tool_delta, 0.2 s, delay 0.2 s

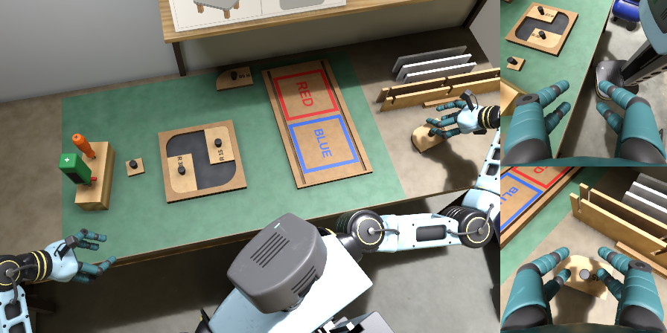R 554 992 625, -49 75 44, 67 1 74, 39, tips 19 -28 131, 19 28 131, -19 28 131, -19 -28 131. L -351 912 209, 55 76 34, 51 1 -86, 40, tips 19 28 131, 19 -28 131, -19 -28 131, -19 28 131. Base. Camera 1884, 0 90 43, 100 0 0

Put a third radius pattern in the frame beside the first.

R495502505499499501499t500500500i500500500m500500500r500500500 L500500500i500500500m500499500r500500500 B500500500
